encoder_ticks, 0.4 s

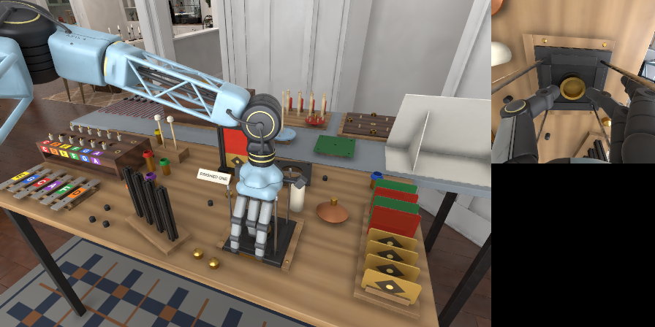R joints -27 69 -76 115 74 70 105, 582 -249 59, -5 1 -100, -99 12 5, 47, tips 0 -37 175, 30 94 176, 0 34 178, -30 94 176. Torso joints 482. Base. Camera 99 -362 541, 81 25 -53, 27 -96 -4
1744,2838,1187,3355,2885,2842,3242,47,0,-37,175,30,94,176,0,34,178,-30,94,176,482,0,0,2048

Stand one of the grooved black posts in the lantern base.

1717,2784,1103,3341,2801,2903,3273,56,0,-41,175,30,118,163,0,38,178,-30,118,163,481,0,0,2048
